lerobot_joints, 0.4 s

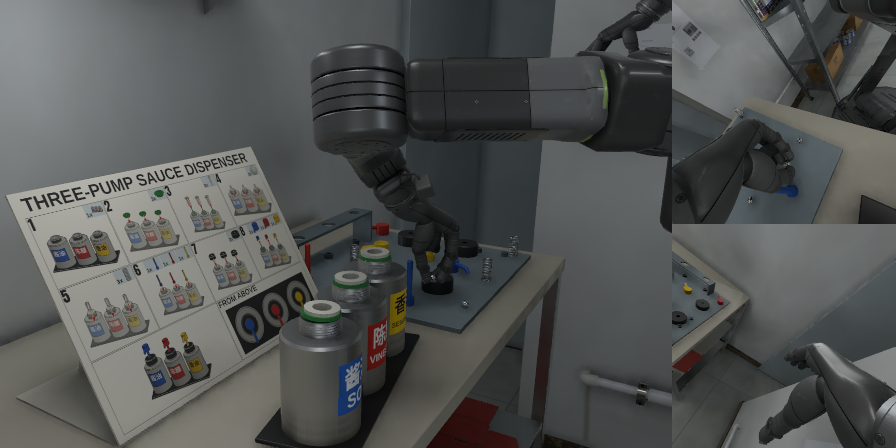R joints -55 145 54 47 138 -66 -31, 630 -316 369, 0 0 -100, 83 56 0, 96, tips 15 -12 123, 21 106 124, 4 106 125, -13 107 122, -28 104 102. L joints 100 80 -119 112 120 -52 -70, 339 300 71, 0 0 -100, -10 100 0, 7, tips 15 -35 124, 24 -56 125, 6 -58 125, -10 -41 61, -22 -40 55. Torso joints 328. Base. Camera -483 796 421, 89 -36 -27, -37 -93 0
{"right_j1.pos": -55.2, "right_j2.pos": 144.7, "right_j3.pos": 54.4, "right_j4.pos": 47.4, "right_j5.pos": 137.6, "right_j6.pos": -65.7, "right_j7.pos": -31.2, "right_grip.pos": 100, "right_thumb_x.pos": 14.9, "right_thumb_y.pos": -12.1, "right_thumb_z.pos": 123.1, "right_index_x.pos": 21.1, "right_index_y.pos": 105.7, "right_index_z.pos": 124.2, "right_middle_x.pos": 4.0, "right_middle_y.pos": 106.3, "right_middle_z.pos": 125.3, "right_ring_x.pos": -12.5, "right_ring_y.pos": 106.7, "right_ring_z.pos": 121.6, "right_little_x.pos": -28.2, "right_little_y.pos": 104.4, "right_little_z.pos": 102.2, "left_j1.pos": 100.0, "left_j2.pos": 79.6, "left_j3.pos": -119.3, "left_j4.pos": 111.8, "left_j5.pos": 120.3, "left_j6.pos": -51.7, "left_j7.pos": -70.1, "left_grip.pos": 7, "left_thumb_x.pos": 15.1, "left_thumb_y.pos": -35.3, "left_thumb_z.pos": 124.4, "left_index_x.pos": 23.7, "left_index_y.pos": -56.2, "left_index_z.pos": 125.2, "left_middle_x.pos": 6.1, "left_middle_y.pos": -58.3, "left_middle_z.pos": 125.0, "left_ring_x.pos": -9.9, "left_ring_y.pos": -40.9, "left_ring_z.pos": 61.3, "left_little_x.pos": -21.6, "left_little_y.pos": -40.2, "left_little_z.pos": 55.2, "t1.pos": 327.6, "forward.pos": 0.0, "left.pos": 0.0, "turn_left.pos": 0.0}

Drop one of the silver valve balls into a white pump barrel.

{"right_j1.pos": -55.3, "right_j2.pos": 144.7, "right_j3.pos": 54.5, "right_j4.pos": 47.2, "right_j5.pos": 137.6, "right_j6.pos": -65.7, "right_j7.pos": -31.3, "right_grip.pos": 100, "right_thumb_x.pos": 14.9, "right_thumb_y.pos": -12.0, "right_thumb_z.pos": 123.1, "right_index_x.pos": 21.1, "right_index_y.pos": 105.6, "right_index_z.pos": 124.3, "right_middle_x.pos": 3.9, "right_middle_y.pos": 106.3, "right_middle_z.pos": 125.3, "right_ring_x.pos": -12.6, "right_ring_y.pos": 106.7, "right_ring_z.pos": 121.6, "right_little_x.pos": -28.2, "right_little_y.pos": 104.3, "right_little_z.pos": 102.2, "left_j1.pos": 106.6, "left_j2.pos": 94.9, "left_j3.pos": -111.9, "left_j4.pos": 115.8, "left_j5.pos": 120.7, "left_j6.pos": -70.0, "left_j7.pos": -71.0, "left_grip.pos": 0, "left_thumb_x.pos": 15.3, "left_thumb_y.pos": -39.8, "left_thumb_z.pos": 123.1, "left_index_x.pos": 23.3, "left_index_y.pos": -54.3, "left_index_z.pos": 124.5, "left_middle_x.pos": 6.0, "left_middle_y.pos": -57.1, "left_middle_z.pos": 124.9, "left_ring_x.pos": -10.0, "left_ring_y.pos": -41.1, "left_ring_z.pos": 61.2, "left_little_x.pos": -21.2, "left_little_y.pos": -39.6, "left_little_z.pos": 55.8, "t1.pos": 327.5, "forward.pos": 0.0, "left.pos": 0.0, "turn_left.pos": 0.0}
